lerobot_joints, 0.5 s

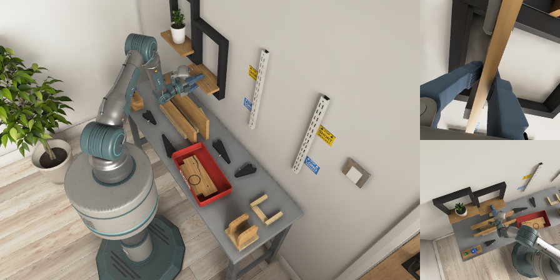R joints -22 65 102 40 -80 82, 741 120 276, 95 -30 1, -1 0 100, 15. Torso joints 266. Base. Camera -306 -725 1373, 51 38 -77, 61 -79 2
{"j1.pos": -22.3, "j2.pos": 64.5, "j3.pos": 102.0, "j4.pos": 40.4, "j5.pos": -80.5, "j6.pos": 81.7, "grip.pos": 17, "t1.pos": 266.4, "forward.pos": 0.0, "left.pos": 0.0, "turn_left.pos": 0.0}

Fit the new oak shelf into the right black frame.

{"j1.pos": -22.1, "j2.pos": 64.4, "j3.pos": 102.2, "j4.pos": 39.7, "j5.pos": -80.3, "j6.pos": 81.7, "grip.pos": 34, "t1.pos": 266.5, "forward.pos": 0.0, "left.pos": 0.0, "turn_left.pos": 0.0}
